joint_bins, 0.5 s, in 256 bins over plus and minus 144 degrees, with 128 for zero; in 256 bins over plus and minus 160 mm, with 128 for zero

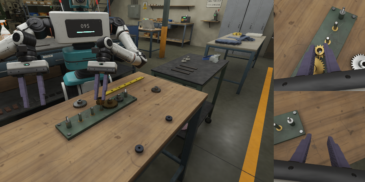R joints 41 59 -35 128 -131 95 56, 486 -303 111, 52 -8 -85, -14 -99 0, 44. L joints 51 10 -56 104 -146 91 33, 514 -54 85, 47 -32 -82, -56 -83 0, 23. Torso joints 378. Base. Camera 1112 -204 443, -76 44 -48, 49 87 2

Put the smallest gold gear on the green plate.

128 128 128 128 128 128 128 88 126 129 127 127 126 125 128 2 128 128 128 128
